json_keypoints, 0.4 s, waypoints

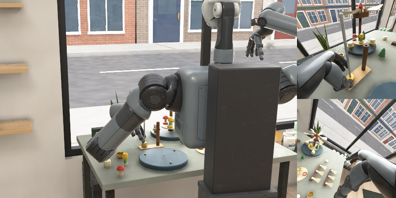R 492 -323 454, 0 0 -100, 100 0 0, 96, tips 17 -13 122, 29 106 123, 6 107 125, -18 107 121. L 601 175 51, -6 -47 -88, -99 13 0, 36, tips 17 -21 123, 26 -73 124, 6 -73 124, -13 -40 66. Base. Camera -1096 447 670, 96 -17 -24, -17 -98 1
{"right": {"points": [491.9, -322.9, 574.1, 434.0, -322.7, 454.1, 550.0, -322.9, 454.1], "thumb": [16.8, -12.7, 121.9], "index": [29.1, 106.0, 123.5], "middle": [5.6, 106.9, 124.6], "ring": [-18.0, 106.8, 121.1]}, "left": {"points": [608.5, 232.3, 156.7, 573.4, 179.2, 51.2, 628.9, 171.7, 51.3], "thumb": [17.2, -20.9, 123.5], "index": [25.9, -73.3, 124.3], "middle": [5.6, -73.4, 124.2], "ring": [-13.1, -40.3, 66.4]}, "base": [0.0, 0.0, 0.000]}

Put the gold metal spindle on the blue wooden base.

{"right": {"points": [492.1, -323.0, 574.0, 434.2, -322.8, 454.0, 550.2, -323.0, 454.1], "thumb": [16.8, -12.6, 122.0]}, "left": {"points": [605.1, 226.2, 134.5, 576.6, 172.2, 28.9, 619.7, 166.5, 29.2], "thumb": [17.3, -26.8, 123.3], "index": [25.2, -65.6, 124.7], "middle": [5.6, -66.1, 124.6], "ring": [-13.1, -40.3, 66.3]}, "base": [0.1, 0.0, 0.000]}
